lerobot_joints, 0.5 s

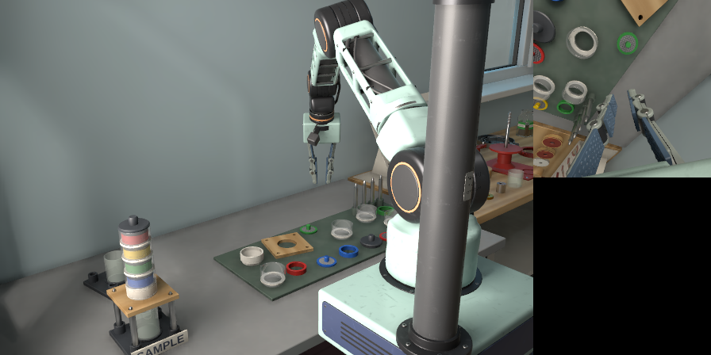R joints 16 52 -19 72 15 43 6, 636 -328 935, 21 -19 -96, 66 75 0, 23. Torso joints 388. Base. Camera -412 620 1436, 76 -55 -34, -60 -80 -3
{"j1.pos": 15.9, "j2.pos": 52.3, "j3.pos": -18.8, "j4.pos": 71.7, "j5.pos": 15.3, "j6.pos": 42.7, "j7.pos": 5.9, "grip.pos": 16, "t1.pos": 388.2, "forward.pos": 0.0, "left.pos": 0.0, "turn_left.pos": 0.0}

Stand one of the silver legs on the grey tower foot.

{"j1.pos": 24.3, "j2.pos": 60.7, "j3.pos": -21.5, "j4.pos": 56.8, "j5.pos": 16.8, "j6.pos": 48.4, "j7.pos": 10.6, "grip.pos": 16, "t1.pos": 388.2, "forward.pos": -0.2, "left.pos": -0.2, "turn_left.pos": 0.0}
